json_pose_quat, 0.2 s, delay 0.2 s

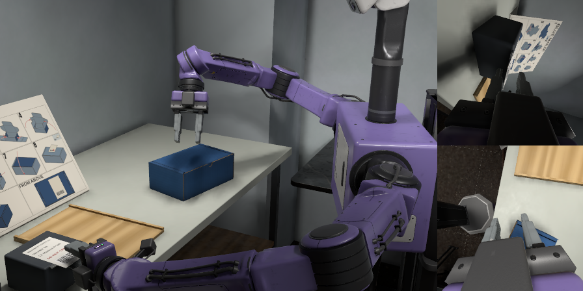R 513 -135 1024, 0 50 -87, 100 0 0, 43. L 662 316 923, 74 -65 -16, 16 -6 99, 30. Base. Camera 295 1217 1475, 9 -94 -33, -99 -10 1
{"right": {"position": [0.513, -0.135, 1.024], "rotation": [0.183, -0.685, -0.681, -0.183], "gripper": 0.043}, "left": {"position": [0.662, 0.316, 0.923], "rotation": [0.599, 0.684, 0.334, 0.248], "gripper": 0.030}, "base": [0.000, 0.000, 0.000]}

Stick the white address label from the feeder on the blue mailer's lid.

{"right": {"position": [0.525, -0.171, 1.022], "rotation": [0.169, -0.733, -0.630, -0.195], "gripper": 0.004}, "left": {"position": [0.662, 0.316, 0.924], "rotation": [0.601, 0.686, 0.331, 0.245], "gripper": 0.006}}
